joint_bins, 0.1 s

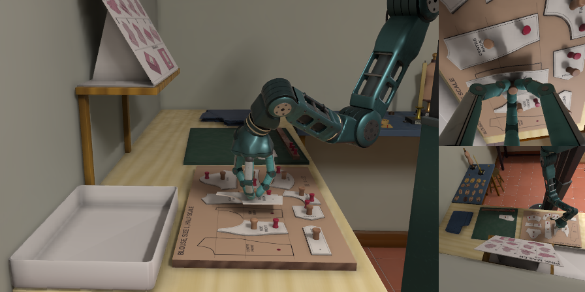R joints -94 24 94 -40 -104 -119, 122 433 71, 1 -2 -100, -96 -29 0, 8, tips 0 -12 152, 12 7 152, -10 6 152. Torso joints 673. Base. Camera -716 971 455, 85 -46 -27, -47 -88 0

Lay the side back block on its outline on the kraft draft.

129 126 125 130 133 131 0 128 128 128 128 128 128 128 128 128 128 128 128 128
